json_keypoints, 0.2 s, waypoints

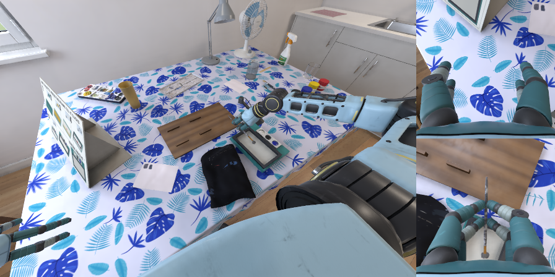R 477 -363 81, 46 26 -85, 50 -87 0, 0, tips 19 -7 130, 19 9 130, -19 8 130, -19 -9 131. L 351 361 122, 46 -21 -86, -42 -91 0, 112, tips 19 66 131, 19 -66 131, -19 -66 131, -19 66 131. Base. Head -26 52. Camera 119 -33 567, 55 -27 -79, -44 -90 0
{"right": {"points": [421.7, -394.4, 182.8, 471.8, -354.5, 80.8, 481.8, -371.8, 80.9], "thumb": [18.6, -6.7, 130.3], "index": [18.6, 8.6, 130.3], "middle": [-18.6, 8.4, 130.4], "ring": [-18.6, -8.5, 130.5]}, "left": {"points": [296.4, 386.3, 225.3, 323.1, 301.3, 121.5, 378.9, 420.6, 121.6], "thumb": [18.6, 66.1, 131.0], "index": [18.6, -66.1, 131.0], "middle": [-18.6, -66.1, 131.0], "ring": [-18.6, 66.1, 131.0]}, "base": [0.0, 0.0, 0.000], "head": [-0.454, 0.909]}

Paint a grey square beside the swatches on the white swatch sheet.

{"right": {"points": [431.1, -394.4, 183.0, 480.7, -354.4, 80.8, 490.8, -371.7, 80.9], "thumb": [18.6, 5.1, 124.5], "index": [18.6, -9.3, 121.3], "middle": [-18.6, -9.7, 121.3], "ring": [-17.6, 8.5, 121.5]}, "left": {"points": [296.0, 386.2, 225.0, 323.2, 300.9, 121.4, 378.7, 420.3, 121.4]}, "base": [0.0, 0.0, -0.001], "head": [-0.457, 0.908]}
